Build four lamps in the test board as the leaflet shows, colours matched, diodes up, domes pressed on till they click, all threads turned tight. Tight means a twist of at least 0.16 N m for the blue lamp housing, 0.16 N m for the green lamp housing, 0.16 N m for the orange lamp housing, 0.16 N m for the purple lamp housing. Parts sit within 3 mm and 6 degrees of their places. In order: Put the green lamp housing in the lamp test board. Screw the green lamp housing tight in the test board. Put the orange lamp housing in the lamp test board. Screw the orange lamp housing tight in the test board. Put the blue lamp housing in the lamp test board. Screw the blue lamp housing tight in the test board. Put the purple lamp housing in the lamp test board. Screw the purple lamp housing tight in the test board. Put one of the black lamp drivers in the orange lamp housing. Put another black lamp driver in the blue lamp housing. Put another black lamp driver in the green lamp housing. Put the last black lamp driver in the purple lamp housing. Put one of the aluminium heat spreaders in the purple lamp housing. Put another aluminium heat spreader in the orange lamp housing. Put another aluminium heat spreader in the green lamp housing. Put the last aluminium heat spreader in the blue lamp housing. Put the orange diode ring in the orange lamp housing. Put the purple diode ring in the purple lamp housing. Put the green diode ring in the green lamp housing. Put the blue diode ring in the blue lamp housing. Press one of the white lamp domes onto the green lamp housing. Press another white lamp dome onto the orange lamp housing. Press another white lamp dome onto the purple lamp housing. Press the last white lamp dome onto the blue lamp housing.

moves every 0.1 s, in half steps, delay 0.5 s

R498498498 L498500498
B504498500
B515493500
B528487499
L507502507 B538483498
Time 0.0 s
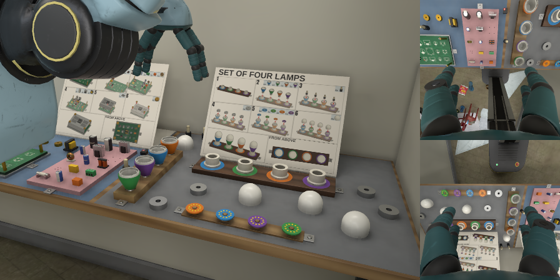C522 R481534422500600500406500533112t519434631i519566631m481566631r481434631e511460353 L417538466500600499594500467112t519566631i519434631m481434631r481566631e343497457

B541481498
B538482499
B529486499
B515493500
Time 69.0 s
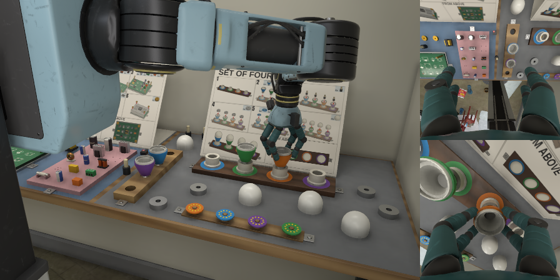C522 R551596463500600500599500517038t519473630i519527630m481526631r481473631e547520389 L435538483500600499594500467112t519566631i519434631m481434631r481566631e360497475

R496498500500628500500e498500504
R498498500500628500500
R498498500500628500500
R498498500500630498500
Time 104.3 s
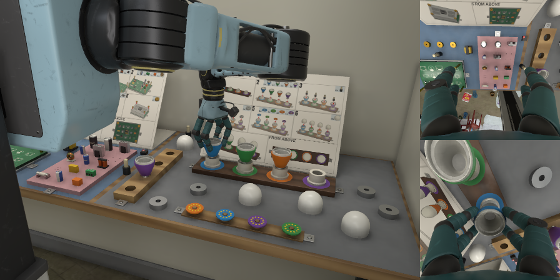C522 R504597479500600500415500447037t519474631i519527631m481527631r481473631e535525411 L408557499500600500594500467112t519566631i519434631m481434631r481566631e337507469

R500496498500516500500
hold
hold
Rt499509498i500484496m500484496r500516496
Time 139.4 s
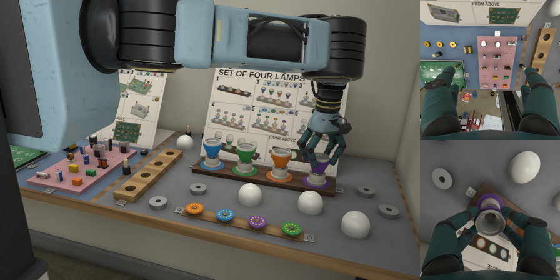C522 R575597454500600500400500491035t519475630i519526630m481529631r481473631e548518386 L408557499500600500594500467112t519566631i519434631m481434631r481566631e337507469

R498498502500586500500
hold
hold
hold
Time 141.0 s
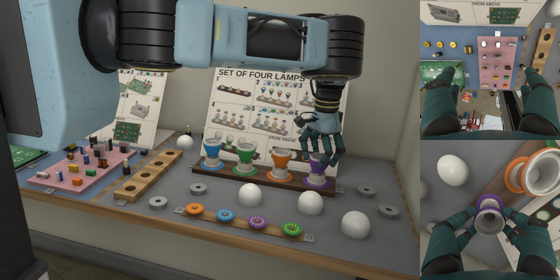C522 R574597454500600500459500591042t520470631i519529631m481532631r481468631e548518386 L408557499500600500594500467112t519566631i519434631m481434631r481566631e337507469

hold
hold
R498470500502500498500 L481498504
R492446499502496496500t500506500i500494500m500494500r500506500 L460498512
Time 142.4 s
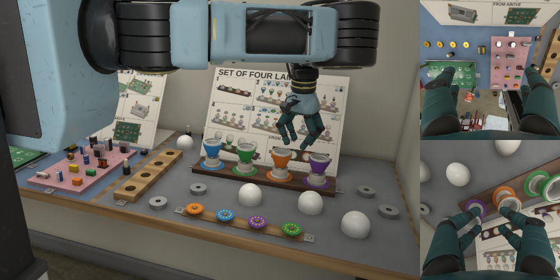C522 R554585457503600505417500556029t519477630i519523630m481522631r481478631e550513379 L392557505501600500594499467112t519566631i519434631m481434631r481566631e328509463

R372508510506398503500e491502543
R372508510506398505500e489502549
R372508510506398505500e483500561
R372508510506398505500e479510564
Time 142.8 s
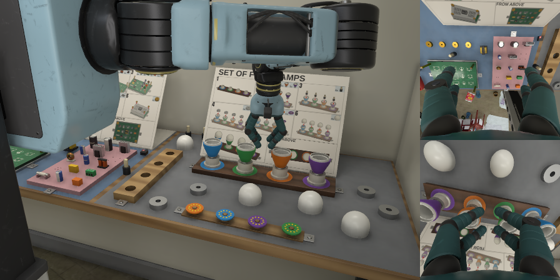C522 R529587459499599510401500490022t519480631i519518630m481517630r481483630e550514381 L391557505500600500594500467112t519566631i519434631m481434631r481566631e328509463

R374508512504398504500e472512573
R374508512504398504500e463510582
R372508510502398504500
R372508512502398502500
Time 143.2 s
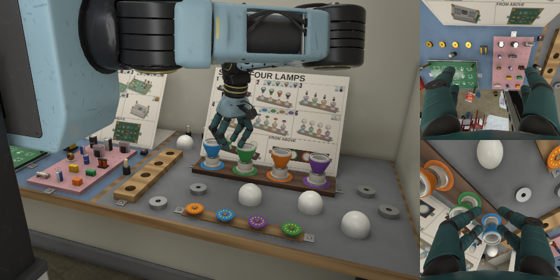C522 R510588461492599510420500440026t519479631i519521631m481521631r481479631e548515389 L391557505500600500594500467112t519566631i519434631m481434631r481566631e328508463

R372508510500398502500
R372508512500398502500
R372506510502398502500 L500498498
R372506512502398502500
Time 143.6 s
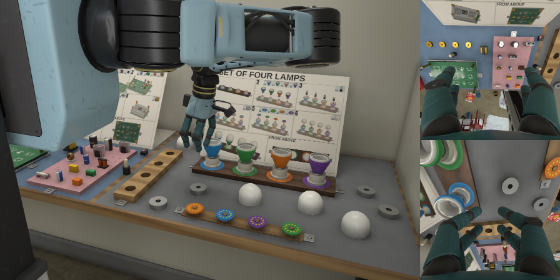C522 R488590463486599505470500405026t519479631i519521631m481521631r481479631e542516403 L391557505500600500594500467112t519566631i519434631m481434631r481566631e328508463

R372508510502398500500
R376512510502402500500
R399520507502420500500
R425526504502440502500
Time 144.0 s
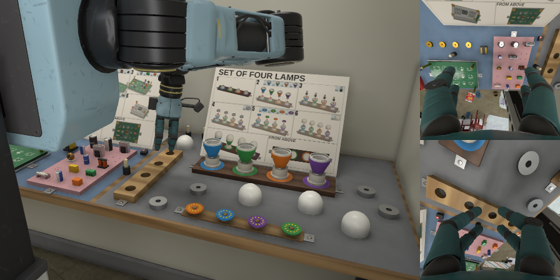C522 R462592466485599494538500408026t519479631i519521631m481521631r481479631e529519419 L391557505500600500594500467112t519566631i519434631m481434631r481566631e328508463

R460522502502466502500
hold
hold
hold
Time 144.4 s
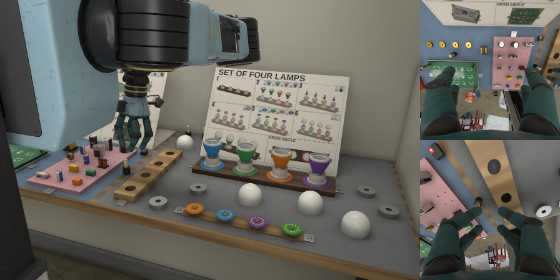C522 R444594468491599487578499438026t519479631i519521631m481521631r481479631e510522432 L391557506500600500594500467112t519566631i519434631m481434631r481566631e328508463

hold
hold
hold
R504500496
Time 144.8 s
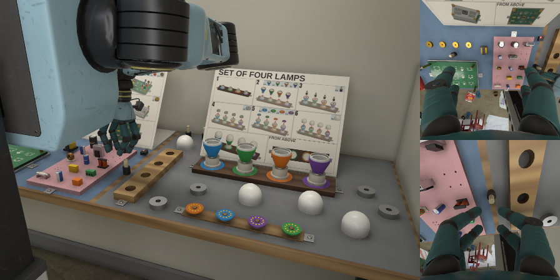C522 R439597468492599486587500451026t519479631i519521631m481521631r481479631e504524434 L391557505500600500594500467112t519566631i519434631m481434631r481566631e328508463

hold
R504500496
hold
hold
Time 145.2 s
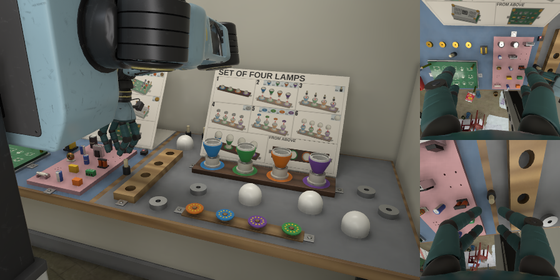C522 R439597468492599486587500450026t519479631i519521631m481521631r481479631e505524433 L391557505500600500594500467112t519566631i519434631m481434631r481566631e328508463

hold
hold
hold
R502516496
R502534496
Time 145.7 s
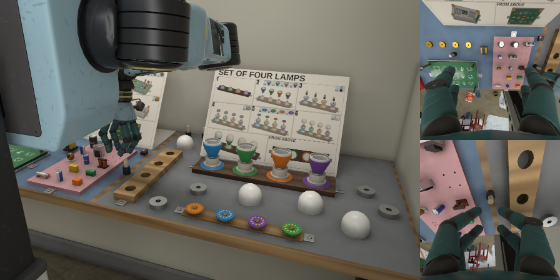C522 R439597468492599486587500450026t519479631i519521631m481521631r481479631e505524433 L391557505500600500594500467112t519566631i519434631m481434631r481566631e328508463

R502548496
R502546496
R502532496502500498500
hold
R500504496
Rt500506500i500496500m500496500r500505500
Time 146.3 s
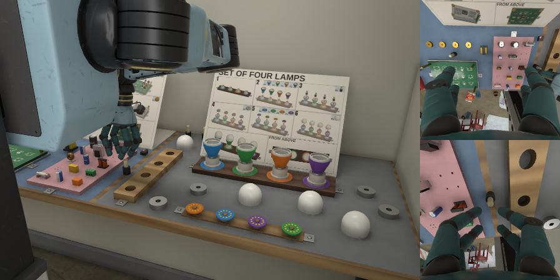C522 R439602468492599486587500450026t519479631i519521631m481521631r481479631e504526433 L391557505500600500594500467112t519566631i519434631m481434631r481566631e328508463

hold
Ri500496500m500495500r500505500
Rt500506500i500496500m500495500r500505500
Rt500506500i500496500m500496500r500505500
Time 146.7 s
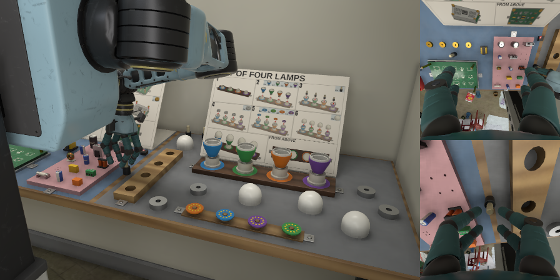C522 R439606468493599487587500450026t519479631i519521631m481521631r481479631e503528433 L391557505500600500594500467112t519566631i519434631m481434631r481566631e328508463

Rt500506500i500496500m500496500r500505500
Rt500506500i500496500m500495500r500505500
Rt500501499i500501500r500505500
Rt500500499m500496500r500505500
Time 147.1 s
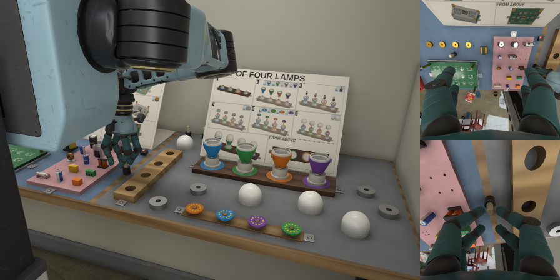C522 R439606468493599487587500450015t519485631i519517631m481516631r481484631e503528433 L391557505500600500594500467112t519566631i519434631m481434631r481566631e328508463

Rm500495500r500505500
Rr500505500
Rm500495500
Rt500503499i500496499m500497499r500504498
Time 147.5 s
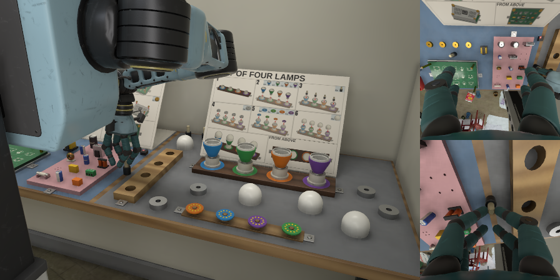C522 R439606468493599487587500450009t519490632i519515631m481511631r481490631e503528433 L391557505500600500594500467112t519566631i519434631m481434631r481566631e328508463

Rt500507497i500489496m500490495r500510494
Rt500511495i500482493m500484491r500517491
Rt500511495i500482492m500483491r500517490
Ri500483493r500517491
hold
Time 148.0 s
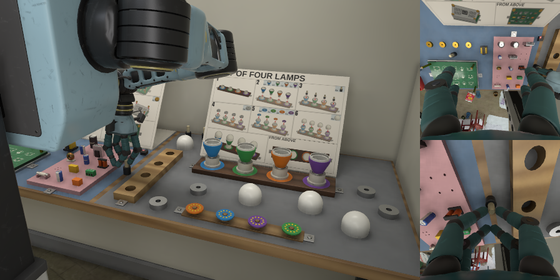C522 R439606468493599487587500450011t519489631i519516631m481508632r481494632e503528433 L391557505500600500594500467112t519566631i519434631m481434631r481566631e328508463

hold
R502474498
R506450497
R529426495
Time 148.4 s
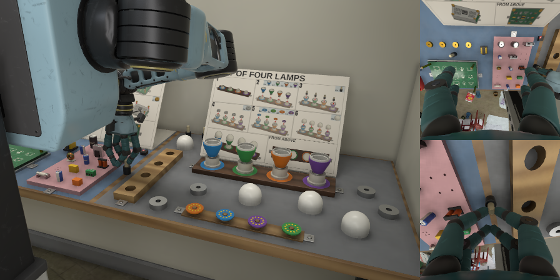C522 R439606468493599487587500450006t519491630i519514630m481506630r481495630e503528433 L391557505500600500594500467112t519566631i519434631m481434631r481566631e328508463

R557420494
R590432490
R612450488
R626466488e586468451
R630472488 Le504498502
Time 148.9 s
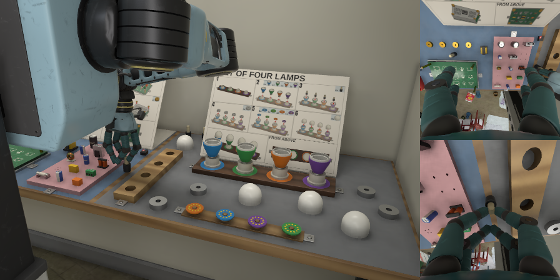C522 R441599468492599487587500450006t519491630i519514630m481506630r481495630e506524433 L391557506500600500594500467112t519566631i519434631m481434631r481566631e328508463

R630474488
R630474486
R632474487
R632476487498500500500
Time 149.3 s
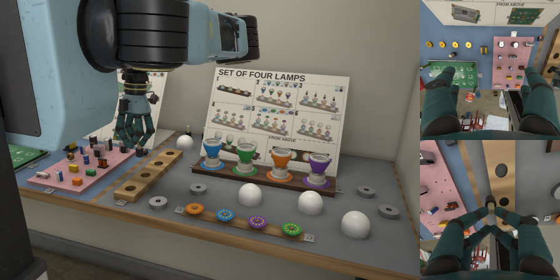C522 R455590466492599488587501450006t519491630i519514630m481506630r481495630e521518426 L391557505500600500594500467112t519566631i519434631m481434631r481566631e328508463

R632476489
R632474489
R630474486
R630474486
